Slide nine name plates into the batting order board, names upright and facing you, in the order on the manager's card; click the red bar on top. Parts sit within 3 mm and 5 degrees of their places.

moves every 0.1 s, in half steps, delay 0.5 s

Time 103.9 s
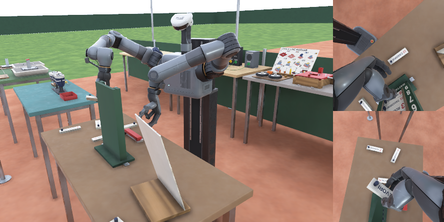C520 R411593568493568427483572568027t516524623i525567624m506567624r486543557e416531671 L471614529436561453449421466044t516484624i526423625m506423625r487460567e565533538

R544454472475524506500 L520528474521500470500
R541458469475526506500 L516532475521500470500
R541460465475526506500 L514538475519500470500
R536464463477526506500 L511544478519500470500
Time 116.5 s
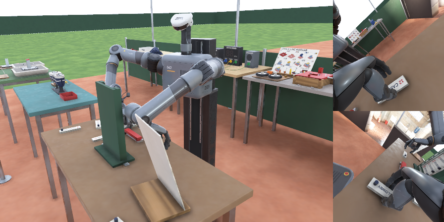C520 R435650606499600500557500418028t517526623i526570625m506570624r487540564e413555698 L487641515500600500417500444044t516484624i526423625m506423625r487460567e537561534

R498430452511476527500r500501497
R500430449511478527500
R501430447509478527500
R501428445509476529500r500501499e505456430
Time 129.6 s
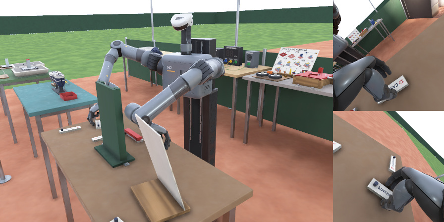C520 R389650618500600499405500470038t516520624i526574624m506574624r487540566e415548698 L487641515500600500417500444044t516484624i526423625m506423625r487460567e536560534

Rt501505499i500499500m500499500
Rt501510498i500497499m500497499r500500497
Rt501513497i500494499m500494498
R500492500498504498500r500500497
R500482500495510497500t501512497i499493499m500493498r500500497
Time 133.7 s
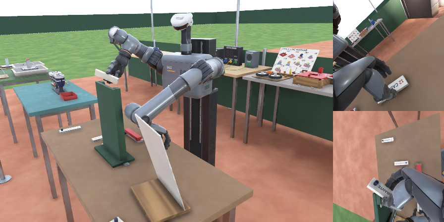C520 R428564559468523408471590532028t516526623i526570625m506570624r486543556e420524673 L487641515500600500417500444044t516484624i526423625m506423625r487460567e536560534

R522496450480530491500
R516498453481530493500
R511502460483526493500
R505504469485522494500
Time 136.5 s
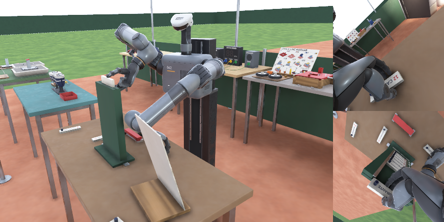C520 R437565529418501442501600501028t516526623i526570625m506570624r486543556e440521628 L487649514500600500416500445040t516482624i526425625m506425625r487460567e534565535

R500540502t501509498i500495499m500496499 Lt501496499i500501500m500501499
R500524502t500503500i500498500m500499500 Lt501491498i500502499m500504499r500500498
R500512500t500499500i500501500m500501500 Lt501486497i500504499m500506499r500500497
Rt500499500i500501500m500501500 Lt501485497i500506498m500507498
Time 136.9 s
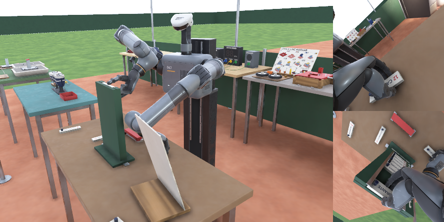C520 R437575529418501442501600501028t517525624i526569624m506569624r486543556e439524626 L487649514500600500416500445030t516478624i526431625m506431625r487460567e534565535

Rt500498500i500502500m500502500 Lr500500497
Ri500502500m500502500 Li499507499m500507498r500500497
hold
Lr500500497
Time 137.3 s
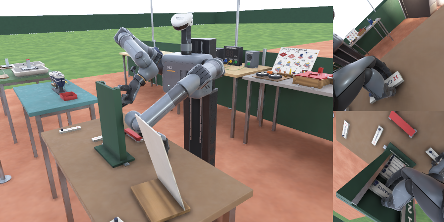C520 R437585529418501442501600501028t517525624i526569624m506569624r486543556e439526623 L487650514500600500416500445029t517477624i525432625m506432624r487460566e534565535

hold
hold
Lr500499497
hold
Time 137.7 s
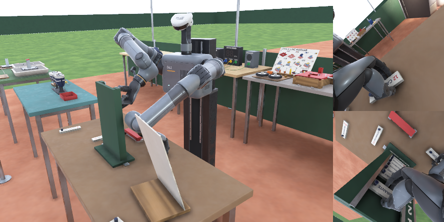C520 R437585529418501442501600501033t517522624i526572625m506572624r486543556e439527623 L487650514500600500416500445027t516476624i525432625m506432625r487460562e534565535

R503504504
R507508505
R509512507 L500488500499500504500r500498499
R512514508 L500472502496498511500
R514510510 L498444502489498518500
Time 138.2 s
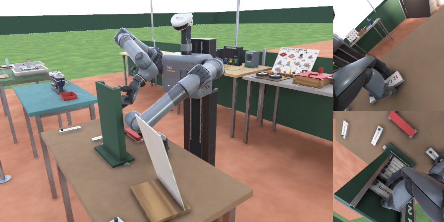C520 R437585529418502442501600501034t516522624i526573625m506572624r486543556e439527623 L487650514500600500416500445027t516476624i525432625m506433625r487459559e534565535

R518504513 L497420505486498525500
R521498519t500494500i500504500m500504500r500499503 L493406507485496529500
R522496525r500498506 L489402510483496531500
R514494536506494499500m500504500r500497507 L486402511481498532500
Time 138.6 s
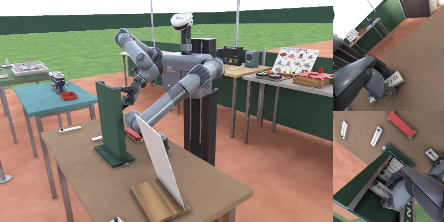C520 R438587530418502442501600501034t516522624i526572625m506572624r486543556e440527622 L487649514499600500416499446027t516476624i525432625m506432625r487458557e535564534

R506496546514488498500i500502500r500498506 L480404512481498532500e559442514
R493500554519484495500r500499505 L476406516481498532500e552448518
R482506560525480494500r500500503 L472408517481498530500
R472508561527478493500 L470412517481498530500
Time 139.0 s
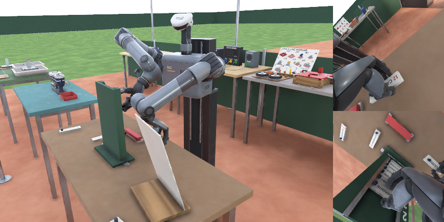C520 R442589533418502442501600501036t516521624i526573625m506573624r486543557e440526622 L485633515481598489419479445027t516476624i525432625m506432625r486457556e548550533

R463512557529478491500 L468416517481500530500
R457514556529478491500 L464416516481500532500
R453514557529478493500e464510575 L462420516481498532500
R448514555529480493500e470512574 L459424519479498530500
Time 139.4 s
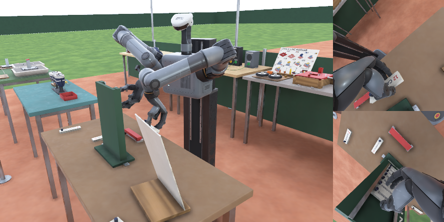C520 R443588542424508436502599510044t516516624i526577625m506577625r487540565e436523630 L481612517459587475429451449027t516476624i525432625m506432625r486457556e561537535

R446516552527480491500e471520570 L457426519479500530500
R441518550529478491500 L454432518479500530500
R437520549529478493500 L452438516479498530500
R435522545529480493500 L450444516479498530500e489474518
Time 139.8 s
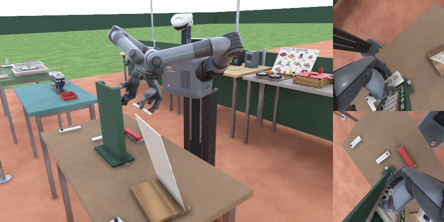C520 R436591555437526427504595531045t516516624i526577625m506577625r487540566e425524646 L473592521440571462443429458027t516476624i525432625m506432625r486457556e569531539

R434522543529478493500 L448448515479498530500
R430522544529478493500 L445456511478498528500
R428524542529480493500 L444468507478498528500
R427526539529480493500 L451480500480498526500
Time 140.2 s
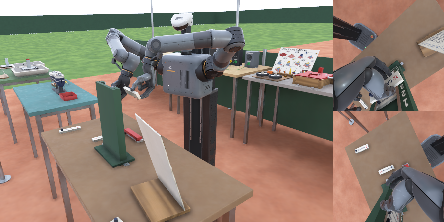C520 R424595566451545426502586551045t516516624i526577625m506577625r487540566e418528663 L463575524427548451462412471027t516476624i525432625m506432625r486457556e571526542

R427526537529478493500e495510507 L461492494485498519500
R427528535530478495500e497504496 L472502492490498512500
R424530533530480495500e494510487 L480506491493500509500
R422532531530480495500 L488504492
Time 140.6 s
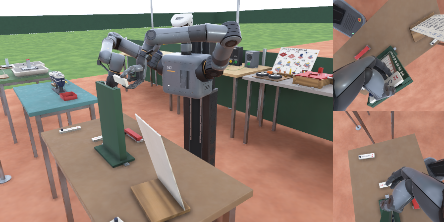C520 R410600576465563431495573568045t516516624i526577625m506577625r487540566e415534673 L451563527420522444483402486027t516476624i525432625m506432625r486457556e568521546

R421534527530480495500
R423536525530480495500
R425538525530480497500
R424542521530480497500
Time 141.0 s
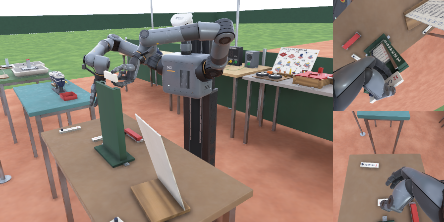C520 R393607585479579442486556582045t516516624i526577625m506577625r487540566e413537675 L441560526419503441498400498027t516476624i525432625m506432625r486457556e561518547

R426546516530480497500
R429552514530478497500
R437556511528478497500
R448558507524480500500
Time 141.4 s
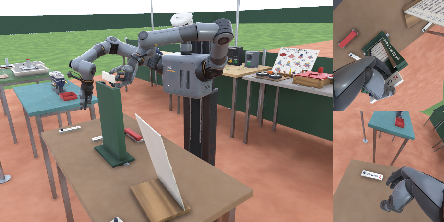C520 R376615592490591459475537589045t516516624i526577625m506577625r487540566e411540669 L440560525419500442500400499027t516476624i525432625m506432625r486457556e560519547

R462558502522482500500
R478550500516486501500
R491536497511492502500 Lt503487497i499507498
R498520498506496501500
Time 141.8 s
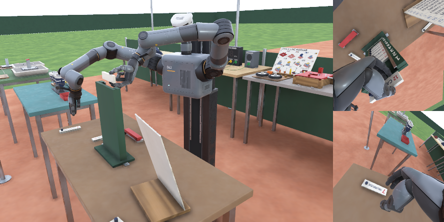C520 R360626596498598481461517591045t516516624i526577625m506577625r487540566e410547657 L440560525419500442500400499027t516476624i525432625m506432625r486457556e560519547

hold
R500500502
hold
hold
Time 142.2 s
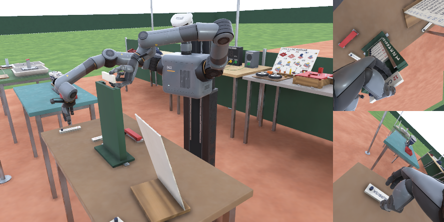C520 R351639598501600498449502586045t516516624i526577625m506577625r487540566e410557646 L440560525419501442500400499027t516476624i525432625m506432625r486457556e560519547

hold
hold
R503520506498502500500 L496508499495500497500t500487497
R506540511498504502500 L489514498491502495500
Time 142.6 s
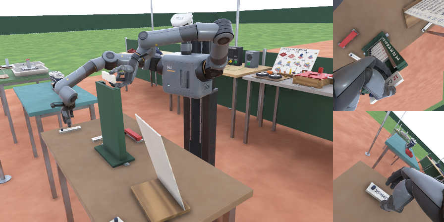C520 R351642598500600501448500585045t516516624i526577625m506577625r487540566e411560644 L440560525419500442500400499027t517476624i525432625m506433625r486457556e560519547

R504542510 L492518499
R502530502t500504500i500497500m500497500 L496520501
R502518498t500506500i500495500m500495500 L502520500
R502512500m500495500 L502524500
R500506500t500505500i500495500m500495500 L500532500
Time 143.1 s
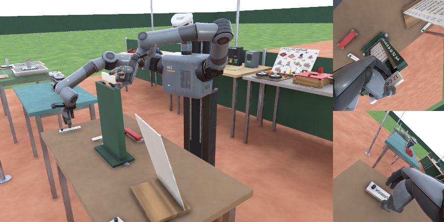C520 R351644599500600500449500586045t516516624i526577625m506577625r487540566e411560644 L440561525419500442498400502027t517476624i525432625m506433625r486457556e560519547

Rt500505500i500495500m500495500 L500540502
Rt501505500i500495500m500495500 L500542502e486502500
Rt501506500i500495500m500495500 L500536500t501489498i500504499m500505498
Rt501504499i500499500m500499500 L500526500t500496500i500502500m500502500
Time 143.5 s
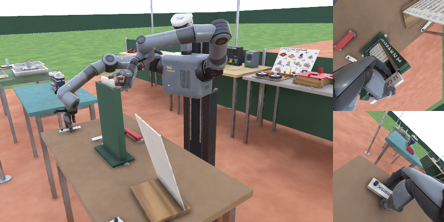C520 R352651599499600500450500586037t516520624i526574625m506574625r487540566e410564643 L439565525418500442498400503027t516477624i525433624m506433625r486457556e558519547

Rt501509498i500497499m500497499r500500499 L500518502t500501500i500499500m500499500
Rt501514496i500495498m500495497r500500497 Lt500501500i500499500m500499500
Rt501514496i500494498 Lt500502500i500498500m500498500
Rt501514497i499492499m500493498r500500497 L500500500t500502500i500498500m500497500
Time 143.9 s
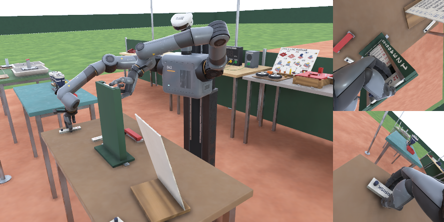C520 R352651599499600500450500586030t516523624i526569625m506569625r487540566e410564643 L439574525418500442498400503027t516477624i525433625m506433625r486457556e555520546

Ri499492499r500500497 Lt500503500i500497500m500497500
Lt500501500i500498500m500497500
Rr500500497 Lm500497500
hold
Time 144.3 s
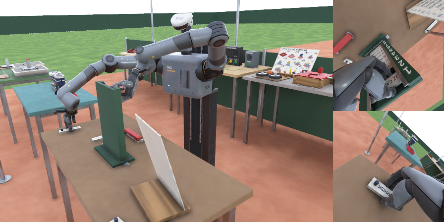C520 R352651599499600500450500586028t517525624i526569624m506569624r487540564e410564643 L439577525418500442498400503030t516479624i525431625m506432625r486457556e554521546

Rr500501497
L500502502
L503506504
Rr500501499 L507510505
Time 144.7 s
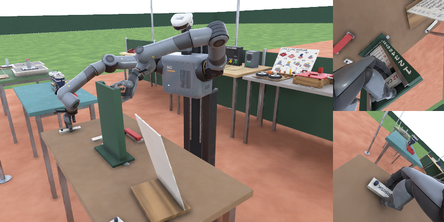C520 R352651600499600500450500586027t516525624i525568625m506568625r487540561e410564643 L439577525418500442498400503036t516481624i526428625m506429625r486457556e554521546

L511514506
L514512510
Rr500501499 L516508511m500501500
L516502511t500504500i500496500m500496500r500501502
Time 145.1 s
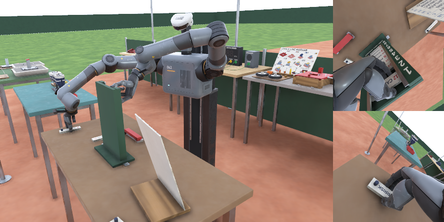C520 R352651600499600500450500586027t516525624i525568625m506568625r487541558e410564643 L439577525418500442498400503036t516480624i526428625m506428625r486457556e554521546

L514498514504498497500i500495500r500502506
L513494516510496496500r500503506
L511496516516494497500r500502507
L509496515522492498500t501500500r500501505
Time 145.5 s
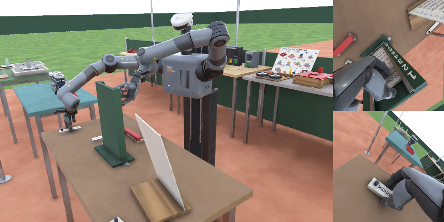C520 R351651599499600500450500586027t516525624i525568625m506568625r487542557e410564643 L441580527418500442498400503036t516480624i526428625m506427625r486457556e555521546

L505498515526492498500r500500504
L503498520530490497500
L502500524534490496500e500506498
L498502525534490498500
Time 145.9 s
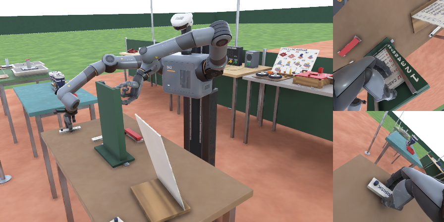C520 R351651599499600500450500586027t516525624i525568625m506568625r486543557e410564643 L445580530420504441496400498044t516484624i526424625m506423625r487459562e557520546

L496502525535490500500
L494504525535490500500
L494506525535490502500
L492508526535492502500
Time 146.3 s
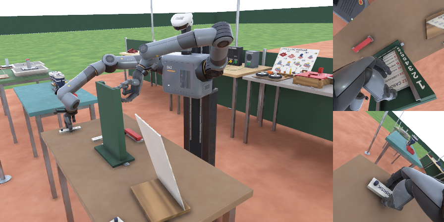C520 R352651599499600500450500586027t516525624i525568625m506568625r486543557e410564643 L446580534424518437496403477044t517484624i526423625m506423625r487460566e559522545

L490508524535492504500
L490510524536490506500
L490512526534490507500
R502496500500502498500e504492497 L490512526534492509500
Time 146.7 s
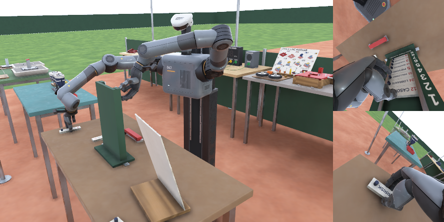C520 R352651599499600500450500586027t516525624i525568625m506568625r486543557e410564643 L445581540429535439498413452044t517484624i526423625m506423625r487460566e559524543

R504486499496504499500 L488512524534492511500
R508474499491510497500 L490514524534490511500
R516462499487516496500 L490516526533490513500
R528450495481520495500 L490516526533490513500
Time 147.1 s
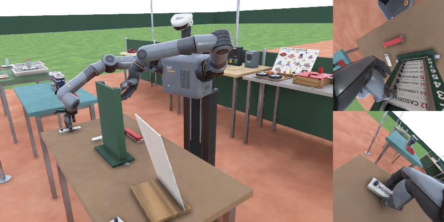C520 R352651599499600500450500586027t516525624i525568625m506568625r486543557e410564643 L443584546432548445506429430044t517484624i526423625m506423625r487460566e558529540

R537442494477522494500 L490516526531490515500
R545436490475524494500 L490516526529488517500
R551432487475524494500 L490518524531488517500
R556430485473524494500 L490520524529488517500
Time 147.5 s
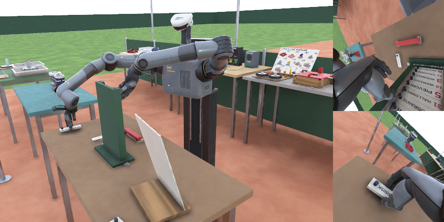C520 R353647599501600495455505589027t516525624i525568625m506568625r486543557e410562644 L440588552431556454516450415044t517484624i526423625m506423625r487460566e558535537

R560432482471524495500 L490520524527486518500
R561432480471522497500 L490522526527484518500
R563432477471520497500 L492522526525484518500
R565432475469522499500 L492524524526482520500
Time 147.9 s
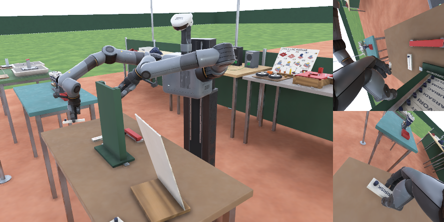C520 R362634597502597477471523593027t516525624i525568625m506568625r486543557e409553655 L438592558428558461529474408044t517484624i526423625m506423625r487460566e560542534

R564436473470522501500 L492522524526480520500
R566436471470520501500e513478540 L494524523523480518500
R568436468468520503500 L494524523521478519500
R566440469470520505500 L494524523521476517500
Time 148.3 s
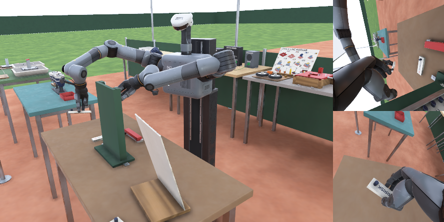C520 R375618592499590456488544589027t516525624i525568625m506568625r486543557e410545668 L435596563425556465541499409044t517484624i526423625m506423625r487460566e561549531

R565442467470520505500 L495524521521474515500
R565442463471520507500 L497522517519472515500
R564444461471520509500 L499524516518472513500
R564446459471520509500 L501524516520470511500
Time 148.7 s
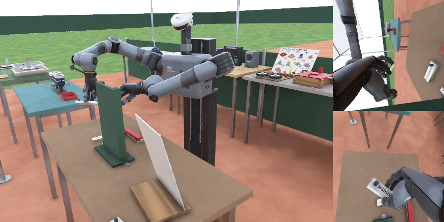C520 R389603585490577437501564577027t516525624i525568625m506568625r486543557e412540678 L433602568422552464553522418044t517484624i526423625m506423625r487460566e559551531

R562450457471522511500e511472480 L502524512520470509500
R559452456473522511500 L502524512517470505500
R559452454473522511500 L504522510519468503500
R557456452476524512500 L506520509519468503500e461534511
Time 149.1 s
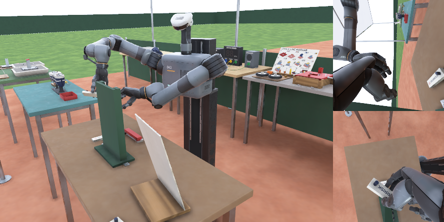C520 R403589577475560424508580560027t516525624i525568625m506568625r486543557e414537683 L432607572425549456564541435044t517484624i526423625m506423625r487460566e551553531

R557458450476526512500 L505520507518470501500
R552460449476526512500e530454426 L507520505520470497500
R552462445476528514500e539452418 L509520503521470494500
R547466443478528514500e546460413 L509518503521472494500
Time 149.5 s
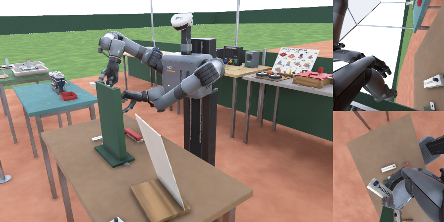C520 R417577568458540418510591540027t516525624i525568625m506568625r486543557e416532679 L432613575433552447574552458044t517484624i526423625m506423625r487460566e542562532

R545470442480528512500e552468412 L510518500523474492500
R540472437479528510500e558474409 L510518498525474492500
R534478434483526509500 L512516498525474490500
R525486433487520508500 L512516496525476490500
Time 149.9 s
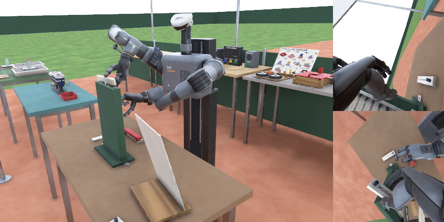C520 R428568557440521423508598521027t516525624i525568625m506568625r486543557e421523665 L434618576447561442581556485044t517484624i526423625m506423625r487460566e535570534

R510494438 L511518494526480487500
R496502450 L513516492528482487500
R485506468 L513516494528482487500
R485506482 L513516492528482487500
